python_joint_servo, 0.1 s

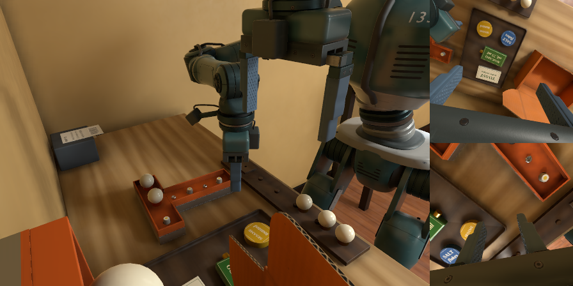R joints 74 30 -77 101 -103 98 111, 447 -97 97, 1 0 -100, -68 -74 0, 46. L joints 114 16 -94 71 -69 99 -124, 509 62 307, 0 0 -100, 0 100 0, 110. Torso joints 404. Base. Camera 784 272 452, -54 -70 -48, -78 63 -4
right.servo_j([1.298, 0.523, -1.337, 1.765, -1.793, 1.709, 1.942])
right.gripper.move(0.046)
left.servo_j([1.983, 0.281, -1.646, 1.242, -1.207, 1.735, -2.165])
left.gripper.move(0.110)
torso.move(0.404)
base.move(0.000, 0.000, 0.000)

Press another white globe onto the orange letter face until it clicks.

right.servo_j([1.280, 0.448, -1.355, 1.873, -1.805, 1.731, 2.121])
